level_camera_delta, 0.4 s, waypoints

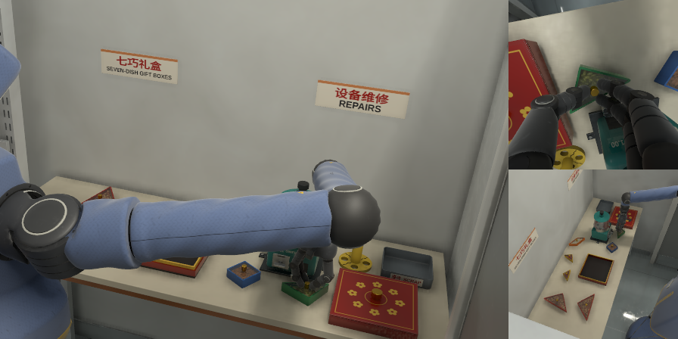R 235 956 1353, -9 99 5, -86 -11 49, 10, tips 0 -17 177, 15 15 178, -15 15 178. Base. Camera 1012, 3 41 91, 100 -8 0

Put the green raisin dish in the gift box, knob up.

R500500500500500500490t500505500i500492500m500495500 B500500500
